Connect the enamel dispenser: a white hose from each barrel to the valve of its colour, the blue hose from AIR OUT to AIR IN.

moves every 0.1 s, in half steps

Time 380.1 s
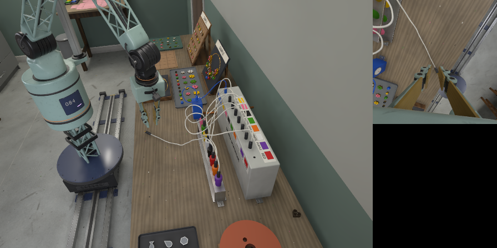C542 R449683465489599510413496450026e397506494

R468546544490420494500
R471556534493444496500
R479558525496466500500
R487550514499486502500
R494534506
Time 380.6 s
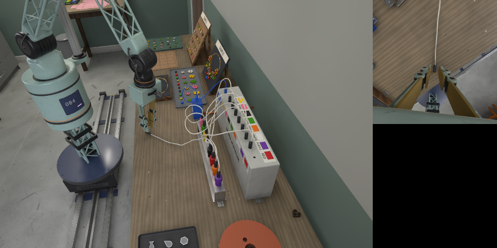C542 R443696472489599501438494422026e402508499

R497518501
hold
hold
hold
hold
R497514501500502500500
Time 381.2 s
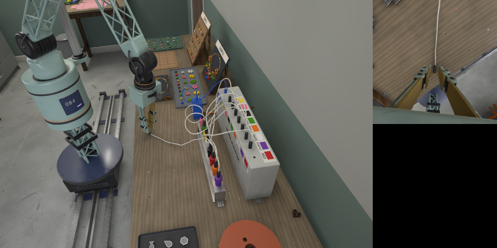C542 R443697472489599502438495422026e404509498

R496530500
R496536500500502500500
R497528501
R497516501
R499510502500500500474
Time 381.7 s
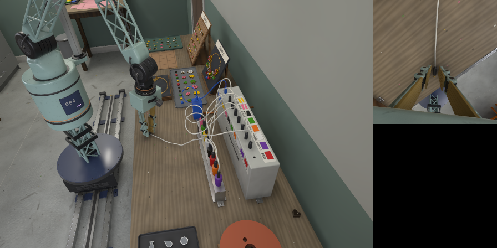C542 R442704472489599502437495423026e407514496

R500504500
hold
hold
hold
hold
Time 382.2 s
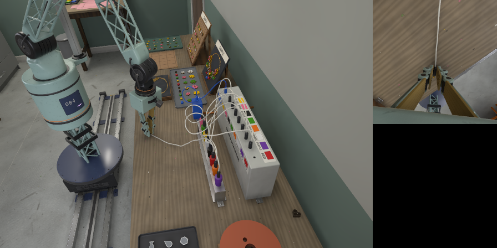C542 R442705472489599502437495423011e407514496

R500496500
R500476500
R501448498501504498500
R504420493501518498500
R508408486502536501500
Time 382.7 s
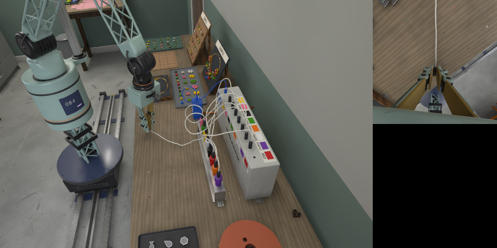C542 R442695471491600502432495426011e401507498

R518408473505562503500
R526416460507582504500
R532434449510590503500
R535448444510592503500
R537462441510594503500
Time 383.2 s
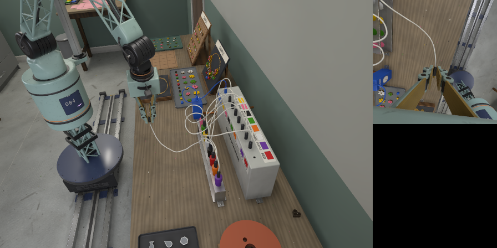C542 R449675461493599513401495487011e392501494

R539468437512594503500
R540472435514594504500
R541474434516594505500
R541476434519592507500
R541476434522592506500
